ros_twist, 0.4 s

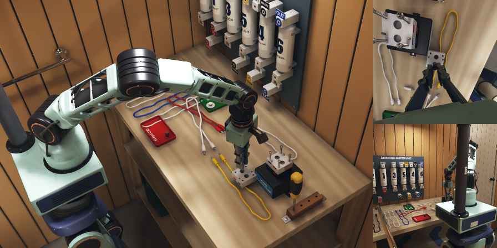R 506 -225 939, 0 0 -100, -90 -44 0, 13. Base. Camera -32 -977 2037, 31 64 -70, 86 -50 -9

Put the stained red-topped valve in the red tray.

twist: {linear: {x: -0.036, y: 0.110, z: -0.003}, angular: {x: 0.01, y: 0.00, z: -0.12}}
gripper: {position: 0.000}
cmd_vel: {linear: {x: 0.000, y: 0.000}, angular: {z: 0.000}}
